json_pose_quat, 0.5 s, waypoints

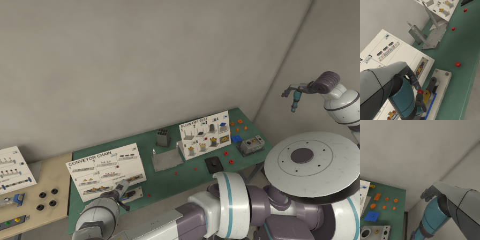R 667 -276 1340, 0 0 -100, 100 0 0, 119, tips 21 -14 152, 30 130 154, 6 130 155. L 188 745 916, 2 21 -98, -99 10 0, 3, tips 25 -41 133, 27 -72 135, 9 -56 79. Base. Camera -167 371 2012, 68 3 -73, 6 -100 1
{"right": {"position": [0.667, -0.276, 1.340], "rotation": [0.000, -0.707, -0.707, 0.000], "gripper": 0.119, "thumb": [0.021, -0.014, 0.152], "index": [0.030, 0.130, 0.154], "middle": [0.006, 0.130, 0.155]}, "left": {"position": [0.188, 0.745, 0.916], "rotation": [0.079, -0.665, 0.739, 0.073], "gripper": 0.003, "thumb": [0.025, -0.041, 0.133], "index": [0.027, -0.072, 0.135], "middle": [0.009, -0.056, 0.079]}, "base": [0.000, 0.000, 0.000]}

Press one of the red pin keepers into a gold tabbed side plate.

{"left": {"position": [0.190, 0.744, 0.903], "rotation": [0.086, -0.666, 0.738, 0.068], "gripper": 0.000, "thumb": [0.026, -0.046, 0.131], "index": [0.028, -0.068, 0.133]}}
